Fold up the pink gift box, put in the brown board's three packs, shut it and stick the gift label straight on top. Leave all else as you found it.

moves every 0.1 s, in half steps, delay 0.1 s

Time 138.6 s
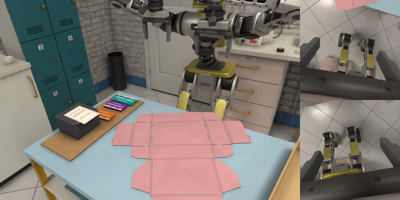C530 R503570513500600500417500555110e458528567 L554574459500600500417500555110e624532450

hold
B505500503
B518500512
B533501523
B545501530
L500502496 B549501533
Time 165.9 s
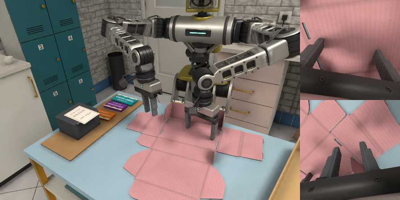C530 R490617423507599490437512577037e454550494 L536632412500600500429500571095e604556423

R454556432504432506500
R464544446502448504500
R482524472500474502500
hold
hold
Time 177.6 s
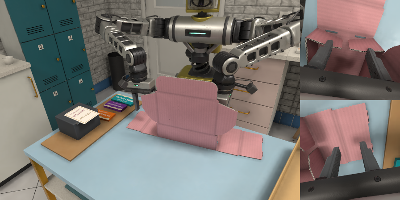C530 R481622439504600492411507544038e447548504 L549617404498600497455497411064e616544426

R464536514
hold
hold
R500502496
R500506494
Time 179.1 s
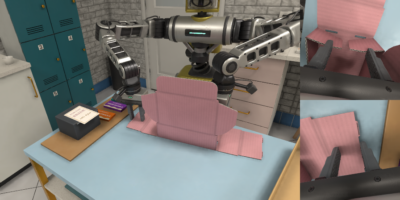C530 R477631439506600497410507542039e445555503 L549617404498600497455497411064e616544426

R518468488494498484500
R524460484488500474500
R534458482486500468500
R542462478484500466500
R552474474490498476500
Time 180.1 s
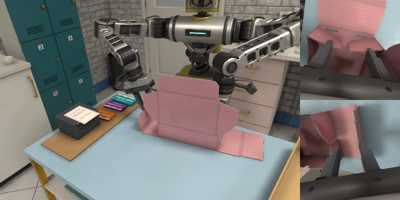C530 R489615434531594485414534539038e444553506 L549617404498600498455497411064e616544426

R448506520490500476500
R458530516488500476500
R484544504494500484500
R510542492498500496484
R518530488504500508500
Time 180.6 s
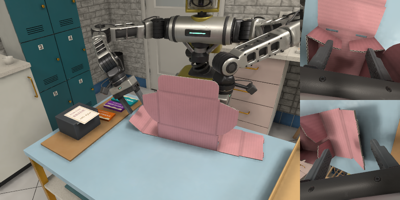C530 R480620438547586478422552536076e437562519 L549617404498600498455497411064e616544426

R514518490508500514460
R508508490506500514500
R506504494506500512469
R504500496506500510500
R502500496504500508500
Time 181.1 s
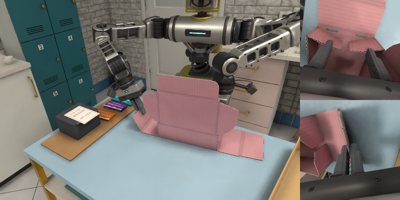C530 R484623436537591482417541538002e439560513 L549617404498600498455497411064e616544426

R500502498498500496500 L498502496500500500500
hold
hold
hold
hold
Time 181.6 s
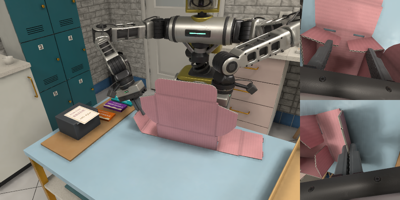C530 R484623436538591482418542538002e439560513 L548616403498600497456496410065e616544426

L502498502
L502490504502500498507
L504490506504500498500
L506498510504498498508
L508502510504496498500
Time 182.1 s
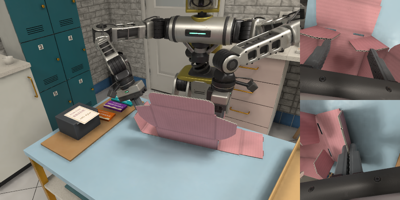C530 R484623436538591483417542537002e439560513 L549614404499600499456498410080e616543426

L510506510506498496500
L506512506
L504522502502500498494
L502528502
L504532502504500498493
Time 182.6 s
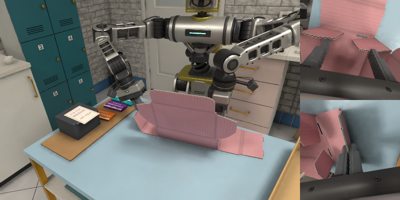C530 R484623436539591483418542538002e439560512 L550615405500600499457499410074e617543427

L504536502
L506538500506500496497
L506540498506500496500
L504540494
hold
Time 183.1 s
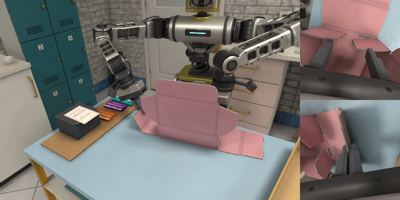C530 R484623436539590481419543539002e439561513 L550618406499600499457498410063e617544426

hold
hold
L504512498504500498503
L502498502502500498515
L504482500
L506472498504500498511
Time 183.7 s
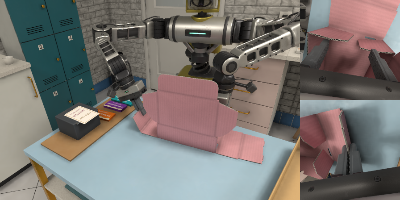C530 R484623435538590481418543539002e439561513 L550617406499600498457498410078e618544427

L510478496
L512490496504502498511
L512498496
L512500496502502498500
hold
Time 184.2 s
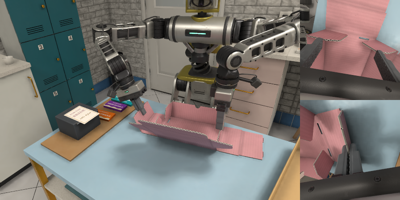C530 R484623436538591482418542538002e439560513 L553613405500600501456501410100e620543427

hold
hold
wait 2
L500500502
L500498502
hold
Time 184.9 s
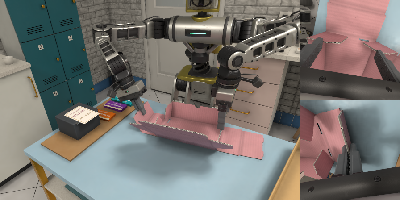C530 R484623436538591482418542538002e439560513 L554612405501600501456501410100e620543427

L500500500
hold
L500500500
L502494504502500500500
L500490502502500498509
L490494478502498498500e478494498
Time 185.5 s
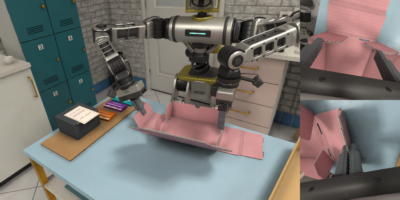C530 R484623436538591482418542538002e439560513 L554612406501600502456502410100e620543427

L480502456504494500500
L480516454512494496500
L484526468518498492500
L492518488512500494500
L504512510
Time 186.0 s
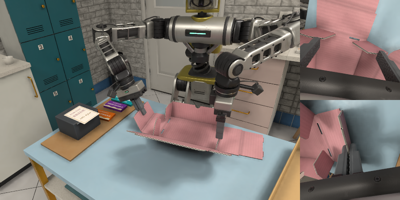C530 R484623436538591482418542538002e439560513 L550613397504599510459511409109e610546425

L510512520
L512512524
L514512526504500498500
L516514528
L516514528
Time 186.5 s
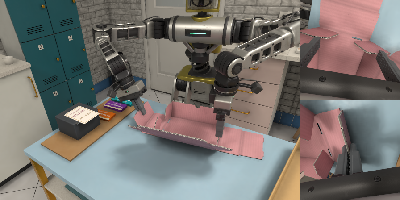C530 R484623436538591482418542538002e439561513 L551613400504600509459510409109e612545426

L514516526508502496500
L514516524510500494500
L512518524512500494500
hold
L506516508
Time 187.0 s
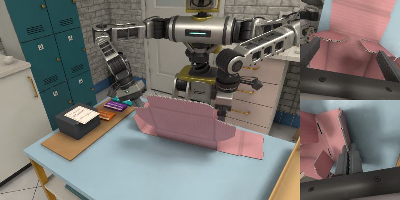C530 R484623436538591482418542538002e439561513 L553613406505599511459512410109e616544426

hold
hold
L500512494500500500500
L496506486496502502500
L494502480494502502500
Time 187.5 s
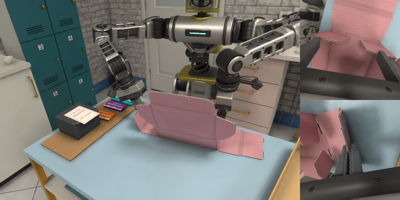C530 R484623436538591482418542538002e439561513 L553613406504599510459511410109e616544426

L490498474494500502500
L486494470494500502500
L486494468496500502500
L486502472502500500500
L490508478508500496500
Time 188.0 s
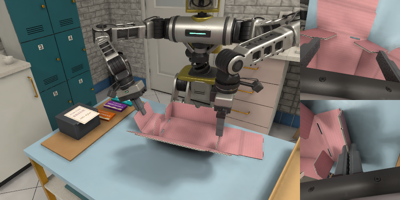C530 R484623436538591482418542538002e439561513 L550612398502600505458505409109e613544426

L496510490508500496500
L500510502506500496500
L502506502504500498500
hold
L500500500
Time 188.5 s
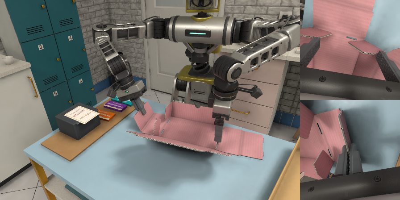C530 R484623436538591482418542538002e439560513 L549614396505599511458512410109e608547425

hold
hold
L498498498498498500500
L498498494
L498502492502498498500
L498504494506500498500
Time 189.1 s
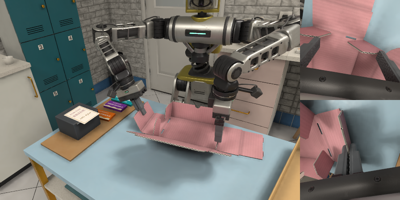C530 R484623436538591482418542538002e439560513 L549614395505599510459511410109e608547425

L498506500506500498500
L500506502506500498500
hold
hold
L502500506498500500500e506486504
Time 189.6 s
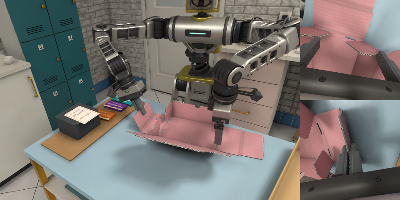C530 R484623436538591482418542538002e439560513 L549615394507599515459516410109e605549424

L506500512494500502500e518482504
L508498516494500502500e526488504
L510498518496500502500
L508500520498500502500
L510502522
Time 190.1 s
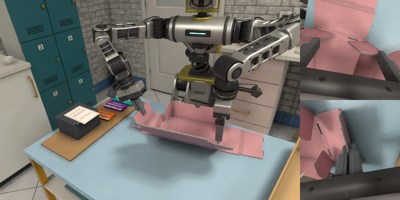C530 R484623436538591483417542538002e439561513 L550614398505599510459511409109e611545425

L510502524
L510504522
L510506522504500498500
L512506522506500496500
L510508520508500496500
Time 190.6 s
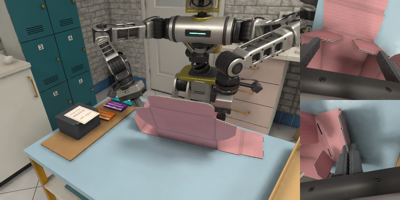C530 R484623436538591483417542538002e439561513 L552614403504599510459510409109e615544426

L508508516508500496500
L506508510
hold
L502508502
hold
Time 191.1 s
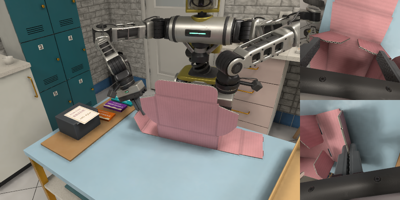C530 R484623436538591483417542538002e439561513 L554614406506599512459513410109e616544426

hold
L502510502498500500500
L504514502494498502500
L504516502492498504500
L502516502492500504496
L502516500
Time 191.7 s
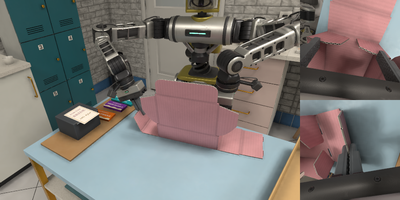C530 R484623436539591483418542538002e439561513 L554615407502600505459505409109e618544427

L500514498500500498489
L498518496
L498520494500500500489
L498524494498500502500
L498524496498500502493
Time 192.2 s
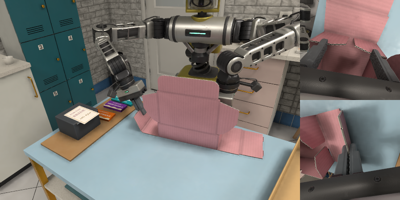C530 R484623436538591483418542538002e439561513 L553616406501600501459502409083e619544427

L496528500500500500500
L492528504500500500500
L492528506
L494528506
L496528504
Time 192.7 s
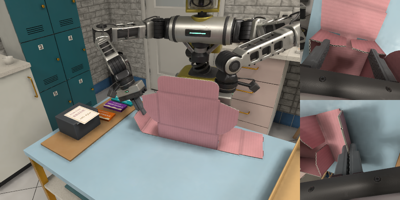C530 R484623436538591483418542538002e439561512 L551617405499600498459498409075e619544427

L500528504504500498497
hold
hold
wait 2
R508486494506500514500
R518468490512498528500 L502526502502500498503
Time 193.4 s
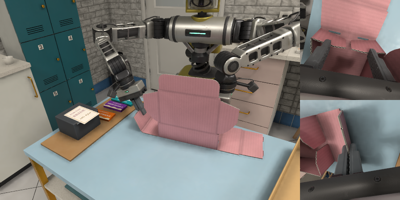C530 R484623436538591483418542538002e439561513 L551617406499600498459498409071e618544427

R528452486514498534500
R538446482514498532500
R552448476514498532500
R562456472514498532500
R570470468514498530500e597462427
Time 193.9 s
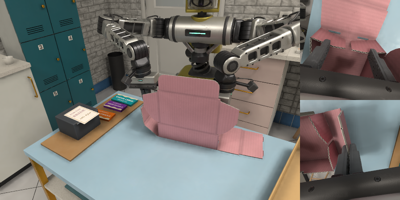C530 R493609432504600498409505541002e458544493 L551617406499600498459498409074e618544427

R566484470512498526512
R544496480506498514500 L504526502504500498500
hold
hold
R500500498498500496500
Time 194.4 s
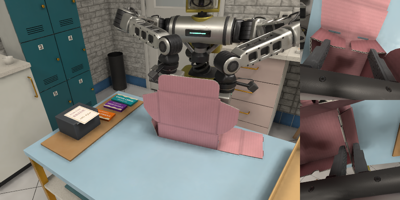C530 R504605427488599505410487540014e471541484 L551617406499600498459498409074e618544427

R488494502492500484500
R474488508488500470500
R468486512486500464500
R466486512484500462500
R446488520480500456500
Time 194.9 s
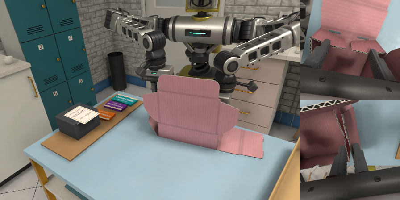C530 R499603429507600497409508541014e458543492 L551617406499600498459498409074e618544427

R426494531478500450500
R430510528484500460500
R448524522490500476500e462536560
R458530516494500482500e476528544
R456536516494500482506
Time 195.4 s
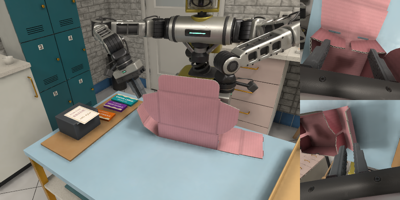C530 R483603437542589480419546536014e439554516 L551617406499600498459498409074e618544427

R454554516490500478500
R464570514488500472512
R504554492488500472500
R550524466492500478518 L504526500504500498503
R570494452496500490500
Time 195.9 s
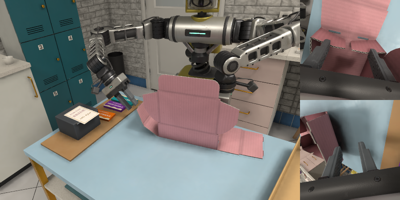C530 R477617439562573472433568530047e435569523 L551617406499600498459498409074e618544427

R570478450498500498508e518490450 L504526502502500498507
R568482452494506502500e516482458 L506526502
R566496454490512506492e514486468
R564506460488516510500e512480472
R562512468486520516500
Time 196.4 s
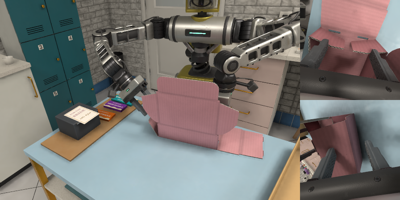C530 R494614427561571465435570529050e439566514 L551617406499600498459498409080e618544427

R544512480490516526500 L506526502
R526510490498512534500
R518510492502510538500
R514512492502510538496
R508518494502510540500
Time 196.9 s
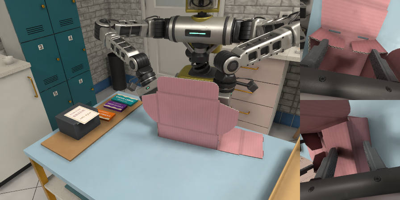C530 R505616422536581453423554534050e445552504 L551617406499600499459498409080e618544427

R502524496500508542500
R502526498498506544500
R500526498498506544487
R494532500492506542500
R496538502486504538490
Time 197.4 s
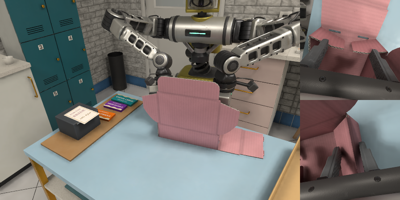C530 R506621421497587450410519540034e459542492 L551617406499600499459498409080e618544427

R492536502492502530500
R494530502502500518490
R488520504506500506488
R490512504504500500491
R492508502504500498493
